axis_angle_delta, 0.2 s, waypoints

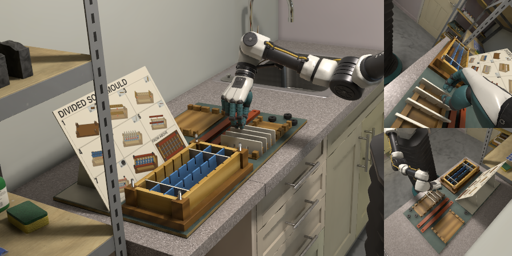R 476 -448 105, 1 4 -100, 38 92 4, 13, tips 15 33 124, 23 61 125, 7 61 125, -10 40 66, -21 39 60. Base. Camera 328 1241 815, 16 -91 -39, -99 -15 -6

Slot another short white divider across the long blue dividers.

position: -2.4 -4.7 -0.4; rotation: -0.65 0.62 0.43 0.2; gripper: 1.3; thumb: 0.0 0.0 0.0; index: 0.0 0.0 0.0; middle: 0.0 0.0 0.0; ring: 0.0 0.0 0.0; little: 0.0 0.0 0.0
base: 0.0 0.0 0.0
